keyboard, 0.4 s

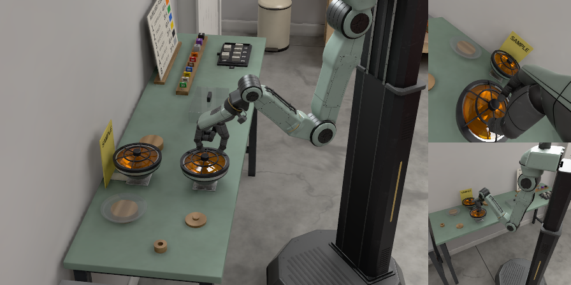R -21 1255 1867, -1 100 0, -99 -1 17, 23, tips 19 27 148, 20 86 150, 8 52 89, -13 49 79. Base. Camera 1404, 0 55 84, 100 1 0

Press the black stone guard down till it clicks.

> d4 r1 s1 x1 middle -1 1 1
